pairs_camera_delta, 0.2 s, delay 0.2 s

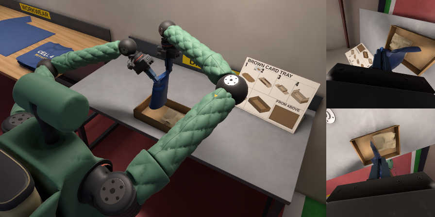R 31 -208 1388, 4 86 51, 81 27 -51, 7. L -37 -147 1321, 65 73 21, -57 29 76, 3. Base. Camera 1054, 2 -76 -65

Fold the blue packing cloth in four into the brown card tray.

R: position x=-1 y=-1 z=+0 rotation rx=-0.3 ry=-0.3 rz=-0.8 grip=-1 | L: position x=+0 y=+1 z=-1 rotation rx=-0.8 ry=-2.3 rz=-4.5 grip=-3 | base forward=+0 left=+0 turn_left=+0.0
